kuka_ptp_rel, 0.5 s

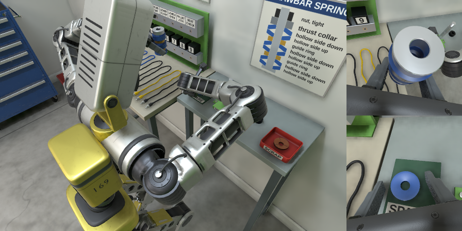R joints 105 6 -109 98 -126 61 88, 508 91 22, 66 25 -71, 35 -94 0, 72. L joints 135 71 -89 129 103 -77 -142, 379 194 244, 63 -32 -71, -45 -89 0, 49. Torso joints 286. Base. Camera -76 -443 676, 42 55 -72, 75 -66 -7

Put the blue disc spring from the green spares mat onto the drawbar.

R: PTP_REL {A1 0.00, A2 0.01, A3 0.06, A4 -0.07, A5 0.10, A6 -0.02, A7 -0.16}
R: GRIP(32.1)
L: GRIP(39.0)
